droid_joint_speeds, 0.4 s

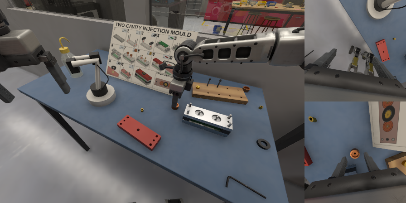R joints 100 30 -111 90 -81 75 -3, 483 -135 887, 0 0 -100, 86 -50 0, 52. L joints 120 62 -95 118 -67 103 -111, 349 250 1071, 0 0 -100, 20 -98 0, 110. Torso joints 378. Base. Camera 121 -5 1253, 70 -5 -71, -6 -100 0

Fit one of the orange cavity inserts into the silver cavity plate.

[-0.10, -0.02, -0.04, -0.03, -0.07, -0.09, 0.01, 0.53, 0.00, 0.00, 0.00, 0.00, 0.00, 0.00, 0.00, 0.00, 0.000, 0.000, 0.000, 0.000]
